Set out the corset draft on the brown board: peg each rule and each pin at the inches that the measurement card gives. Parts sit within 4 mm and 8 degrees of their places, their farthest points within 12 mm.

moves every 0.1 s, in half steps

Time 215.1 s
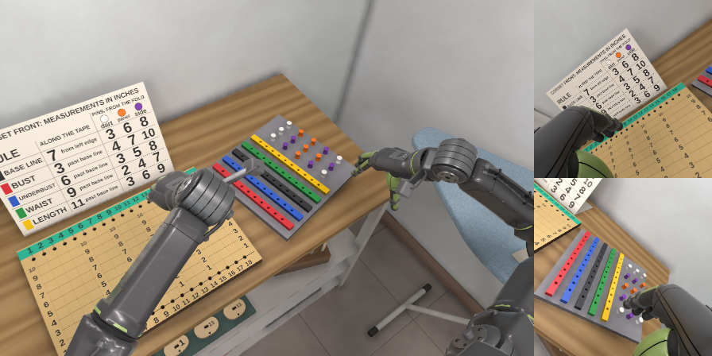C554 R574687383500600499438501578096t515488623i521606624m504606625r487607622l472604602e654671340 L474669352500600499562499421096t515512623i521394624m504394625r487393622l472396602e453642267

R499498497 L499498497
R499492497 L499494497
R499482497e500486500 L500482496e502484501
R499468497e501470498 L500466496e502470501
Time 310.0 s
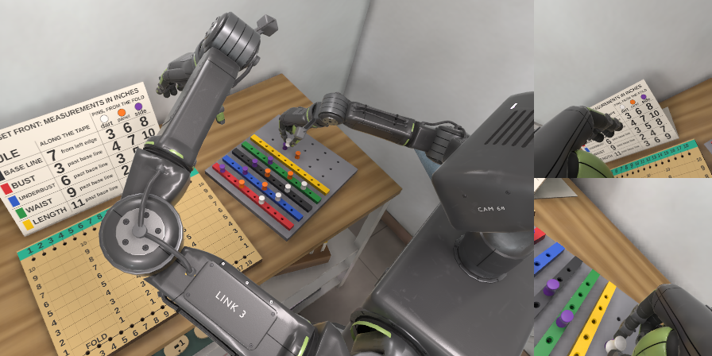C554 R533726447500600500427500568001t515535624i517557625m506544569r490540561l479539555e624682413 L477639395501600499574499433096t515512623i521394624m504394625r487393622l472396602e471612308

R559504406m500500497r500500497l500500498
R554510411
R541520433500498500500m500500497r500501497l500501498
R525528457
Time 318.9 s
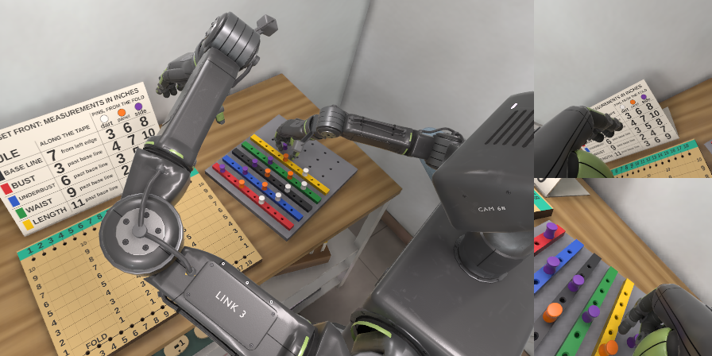C554 R530730443500600500426500567016t515525624i515569625m507544570r490541562l478540555e624685410 L477639395501600499574499433096t515512623i521394624m504394625r487393622l472396602e471612309

R500474529t500502500m499499504r500499504
R501488540i500498500m500500502l500500503
R501500545m500500501r500500502
R502516543l500500501
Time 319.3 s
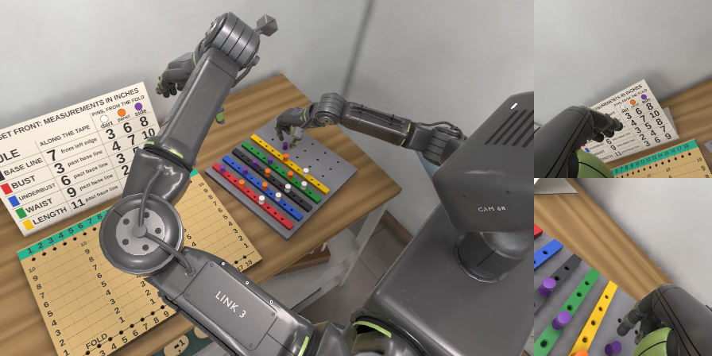C554 R530729453500600500426500567013t515527624i516567625m506543573r490541565l479539559e622683413 L477639395501600499574499433096t515512623i521394624m504394625r487393622l472396602e471612309

R501526534m500500501
R500532518
R500532504
R502528496
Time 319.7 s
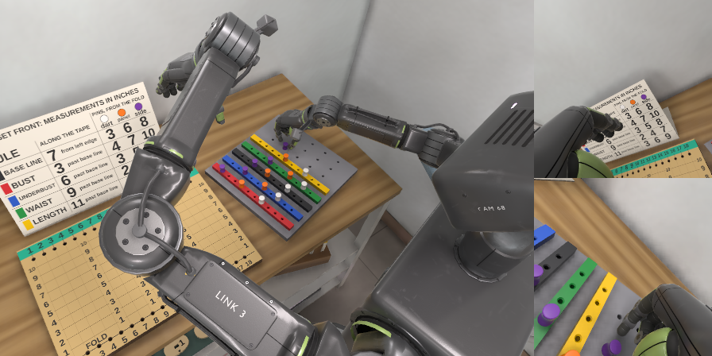C554 R530736457500600500426500567013t515527624i516567625m506543574r490540566l479539560e620684412 L477639395501600499574499433096t515512623i521394624m504394625r487393622l472396602e471612308

R500518496
R499508497
hold
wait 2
Rt500504500i500496500
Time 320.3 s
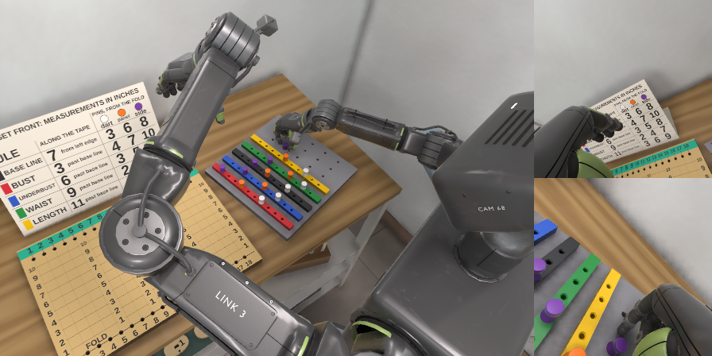C554 R530738457500600500426500567013t515527624i516567625m506543574r490540566l479539560e619685411 L477639395501600499574499433096t515512623i521394624m504394625r487393622l472396602e471612308

hold
Rt500504500i500496500
Rt500504500i500496500
Ri500496500
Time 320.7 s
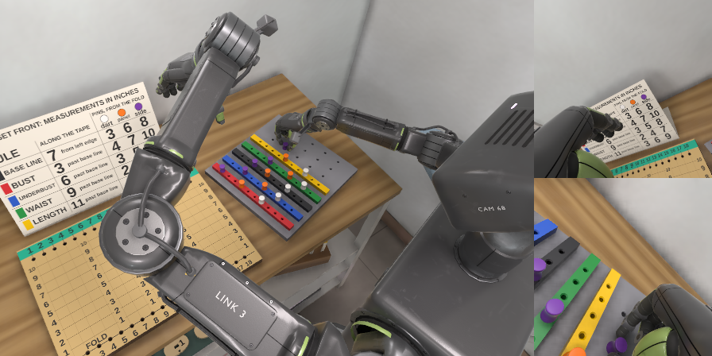C554 R530738457500600500426500567007t515531624i516563625m506543574r490540566l479539560e619685411 L477639395501600499574499433096t515512623i521394624m504394625r487393622l472396602e471612308

Rt499504500i500495500
Rt499504500i500495500
Rt500504500i501495500
Rt501505498i501495498l500500499
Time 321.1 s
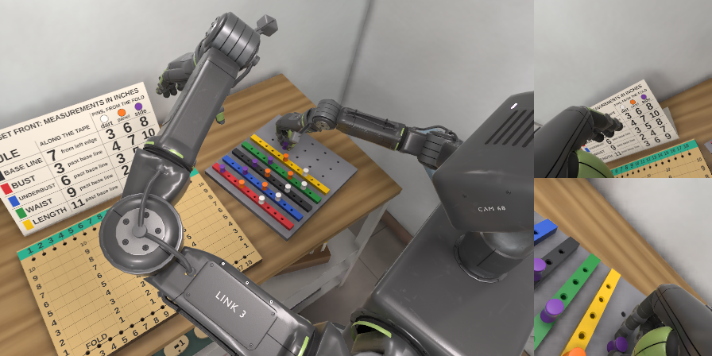C554 R530738457500600500426500567002t515534625i516559626m506543574r490540566l479539560e619685411 L477639395501600499574499433096t515512623i521394624m504394625r487393622l472396602e471612308

Rt502511496i502489495m500500497r500500497l501500498
Rt502517494i503484493l501500497
Rt502516494m500500497r500500497
Rm500500497r500500497l501500497
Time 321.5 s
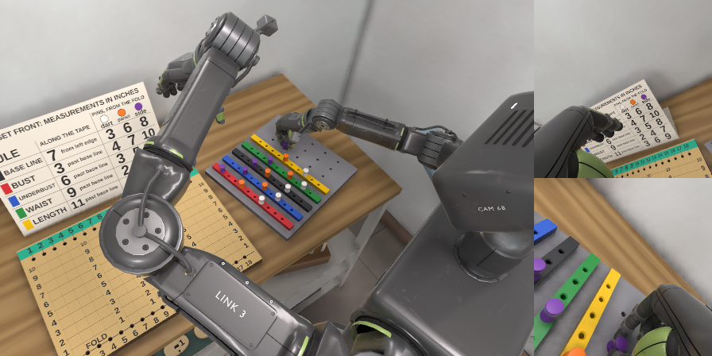C554 R530738457500600500426500567000t515535624i517558625m506544571r490540563l479539557e619685411 L477639395501600499574499433096t515512623i521394624m504394625r487393622l472396602e471612308

Rm500500497r500500497
Rm500500497l500500498
Rt502515495m500500497r500500497l500500498
R499488497
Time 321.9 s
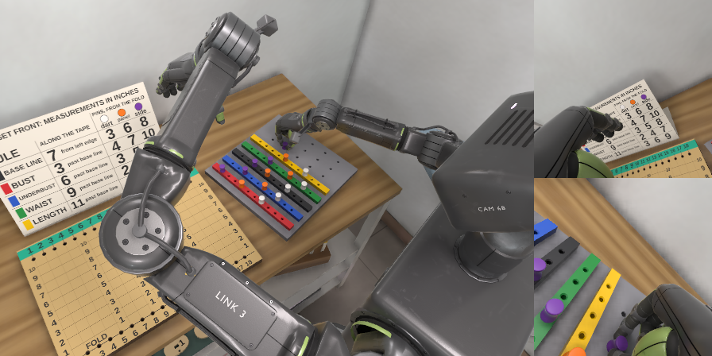C554 R530738457500600500426500567000t515535624i517558625m506544568r490540560l479539554e619685411 L477639395501600499574499433096t515512623i521394624m504394625r487393622l472396602e471612308

R499472497m500500497r500501497l500501498
R493456497
R480442495m500500497
R465448494m500501498r499501498l500501499
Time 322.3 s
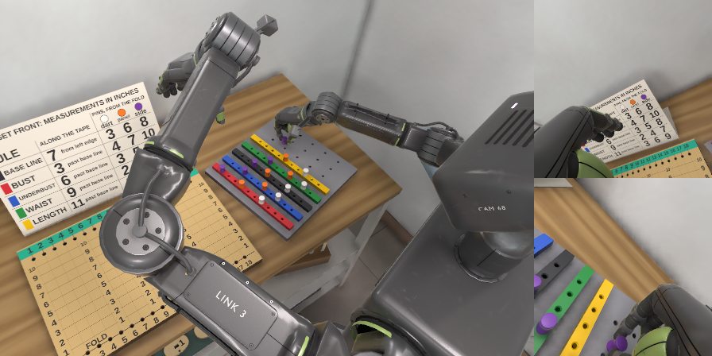C554 R528730457500600500426500567000t515535624i517558625m507544565r490541558l479540552e618683413 L477639395501600499574499433096t515512623i521394624m504394625r487393622l472396602e471612308

R449470491
R447498490
R453520491t503515495m500501499r500502499l500501499
R469524494
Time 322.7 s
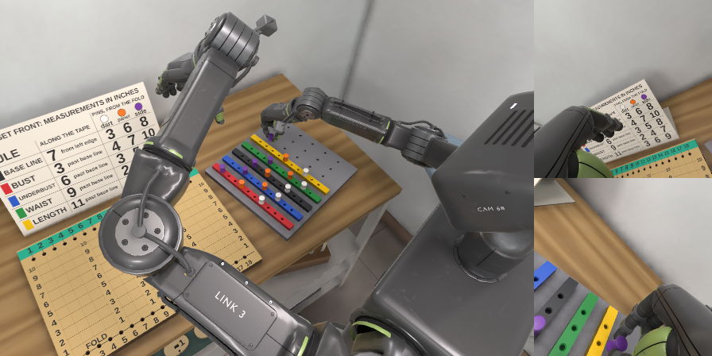C554 R518729455500600500426500567001t515535624i517558625m507545563r490542556l478541551e608684413 L476639395501600499574499433096t515512623i521394624m504394625r487393622l472396602e471612308

hold
hold
hold
hold
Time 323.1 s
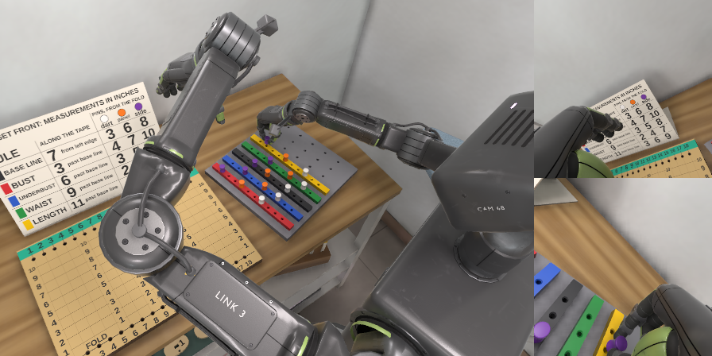C554 R516731455500600500426500567001t516535624i517558625m507546562r490543556l478542551e607685412 L477639395501600499574499433096t515512623i521394624m504394625r487393622l472396602e471612309

R501502498
R502508501
R503514499
R501514498
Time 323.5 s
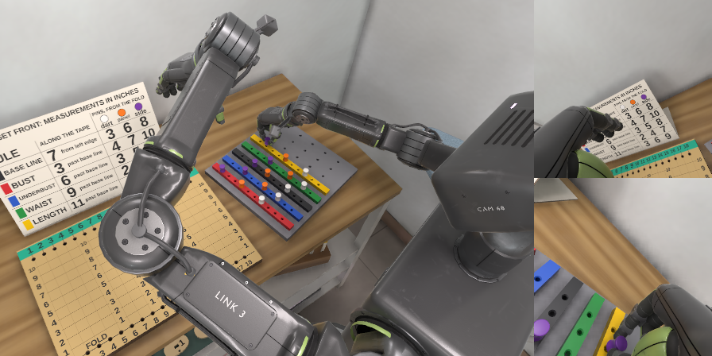C554 R516733455500600500426500567001t516535624i517558625m507546562r490543556l478542551e607685412 L477639395501600499574499433096t515512623i521394624m504394625r487393622l472396602e471612309

R501516498
R502516496e496500500
R502512496
hold
